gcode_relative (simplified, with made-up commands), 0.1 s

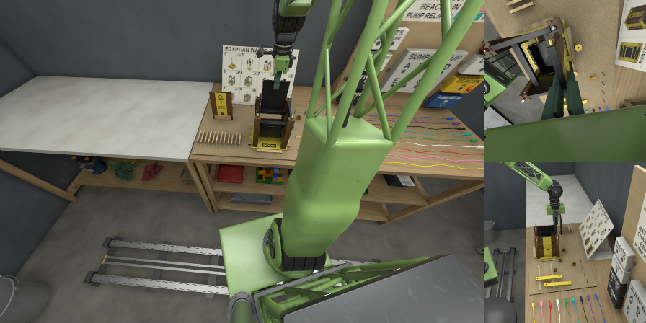R 616 -125 224, 0 0 -100, 94 -33 0, 8. Camera 11 176 599, 57 -15 -81, -25 -97 0

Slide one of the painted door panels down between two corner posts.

G91 G1 X0.4 Y-0.1 Z-17.0 A0.0 B0.0 C0.0 S0.0
